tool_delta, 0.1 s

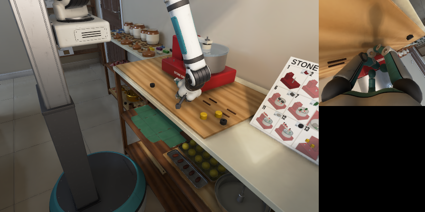R 122 457 836, -6 71 70, -6 -70 71, 33, tips 0 19 121, 18 -4 150, 16 22 109, -16 22 108, -18 -4 150. Base. Camera 1347, 0 53 85, 100 0 0

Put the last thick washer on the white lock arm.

R500494502484498502500t500500500i490501496m500500500r501499501l510501496 B500500500
